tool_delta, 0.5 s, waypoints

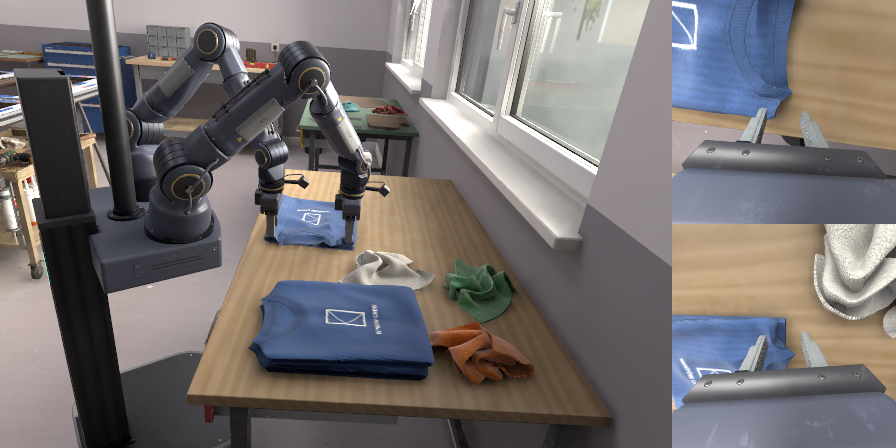R 73 561 1192, 0 99 11, -1 11 -99, 48. L -145 562 1198, 0 99 11, -1 11 -99, 48. Base. Camera 1421, 3 41 91, 100 -7 0

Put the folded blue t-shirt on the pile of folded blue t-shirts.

R500476483498500500500 L500476483497500500503 B500500500
